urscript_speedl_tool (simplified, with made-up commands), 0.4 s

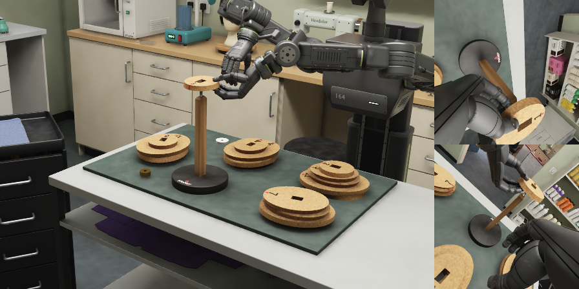R 78 468 1746, 0 100 0, -59 0 -81, 46, tips 13 10 105, 18 68 106, 3 68 106, -11 69 102, -23 70 92. L 8 431 1553, -100 -6 6, 7 -99 13, 8, tips 12 -29 104, 18 -51 105, 3 -48 105, -11 -46 102, -23 -46 92. Base. Camera 1591, 1 36 93, 100 -2 0

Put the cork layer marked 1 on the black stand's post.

right: speedl(in_tool([0.000, 0.000, 0.000, 0.00, 0.00, 0.00]), a=5)
right: rq_move(109)
right: set_thumb([0.000, 0.000, 0.000])
right: set_index([0.000, 0.000, 0.000])
right: set_middle([0.000, 0.000, 0.000])
right: set_ring([0.000, 0.000, 0.000])
right: set_little([0.000, 0.000, 0.000])
left: speedl(in_tool([-0.006, -0.055, -0.004, -0.01, -0.02, 0.04]), a=5)
left: rq_move(255)
left: set_thumb([0.000, 0.000, 0.000])
left: set_index([0.000, 0.000, 0.000])
left: set_middle([0.000, 0.000, 0.000])
left: set_ring([0.000, 0.000, 0.000])
left: set_little([0.000, 0.000, 0.000])
set_base([0.000, 0.000, 0.000])
